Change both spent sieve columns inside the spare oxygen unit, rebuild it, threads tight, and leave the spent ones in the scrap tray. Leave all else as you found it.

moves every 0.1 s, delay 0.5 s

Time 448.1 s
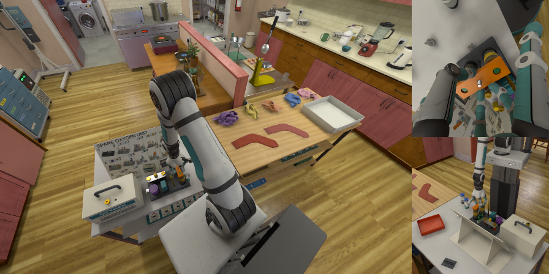C550 R456715367500600500408500460035t500474646i605466636m514521646r486521646l392465633e479558337

R502481499l507502504
R501475499i501500499m493487493l506502504
R501472500l505502503
R499472499
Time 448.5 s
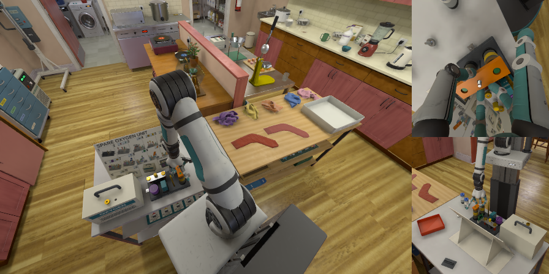C550 R456715367500600500408500460035t500474646i600468640m514521646r486521646l399467639e479558337

R485476493r506487494l501500500
R469481487
R459487483t500516492l501500500
R456491481
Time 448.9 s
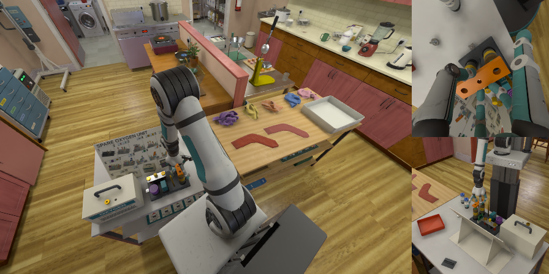C550 R456708367500600500408500460035t500474646i597468642m514521646r486521646l407470643e482552333

R456495481
R456497481
R456499481
R456499482
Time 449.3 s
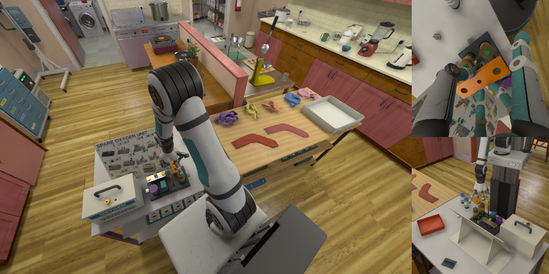C550 R448697365500600500408500461035t500474646i595469643m514520646r486520646l409470645e482547325

R456501482500499501500
R456502481m494487494
R456503481
R457504482
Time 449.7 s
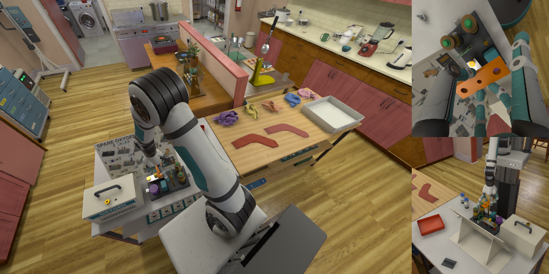C550 R429695356501600500408501461035t500474646i595469643m514520646r486520646l411471645e474549320

R460505483
R466506485
R478505490
R489504495
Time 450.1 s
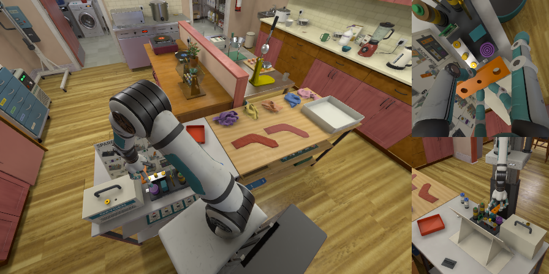C550 R409696348501600500408501460035t500474646i595469643m514520646r486520646l411471645e464554316

R495502498
hold
R500499499
hold
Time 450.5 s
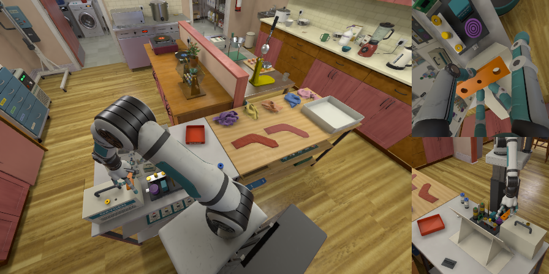C550 R391698341501600500409501460035t500474646i595469643m514520646r486520646l411471645e455562313

hold
Rm495487494r505487494
R502500501
R502506501
